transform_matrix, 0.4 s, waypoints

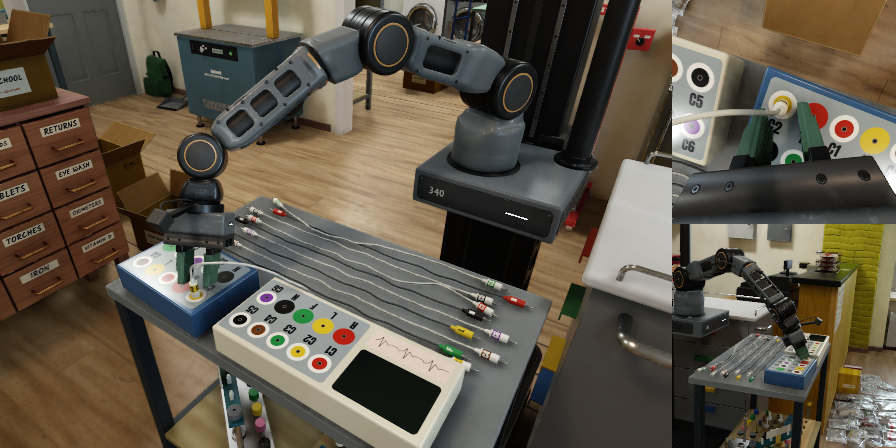R 674 -227 918, 41 21 -89, 49 -87 2, 29. Base. Camera 1004 283 1372, -69 -50 -53, -59 81 1
matrix: 0.769 0.491 0.409 0.674 0.442 -0.871 0.214 -0.227 0.462 0.016 -0.887 0.918; gripper: 0.029
base: 0.000 0.000 0.000

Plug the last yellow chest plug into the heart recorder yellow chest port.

matrix: 0.789 0.491 0.371 0.653 0.450 -0.871 0.195 -0.230 0.418 0.013 -0.908 0.987
